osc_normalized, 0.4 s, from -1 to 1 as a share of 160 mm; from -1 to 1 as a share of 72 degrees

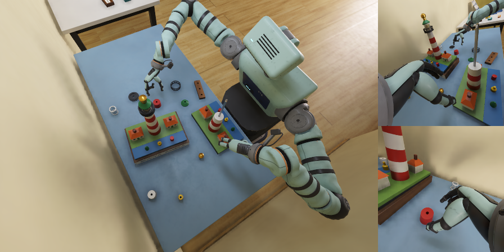R 571 -276 83, 5 50 -87, 99 -11 -1, 40, tips 12 3 105, 13 75 106, 5 37 62. L 443 154 206, -28 -36 -89, -78 62 0, 59, tips 13 -3 104, 18 -75 105, 3 -75 105. Base. Camera 712 222 819, -24 -31 -92, -85 52 5

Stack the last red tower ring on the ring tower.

[0.039, 0.012, -0.135, 0.000, -0.001, -0.020, 0.00, 0.000, 0.000, 0.000, 0.000, 0.000, 0.000, 0.000, 0.000, 0.000, 0.013, 0.485, 0.144, 0.004, -0.005, 0.125, -0.46, 0.000, 0.000, 0.000, 0.000, 0.000, 0.000, 0.000, 0.000, 0.000, 0.000, 0.000, 0.000]
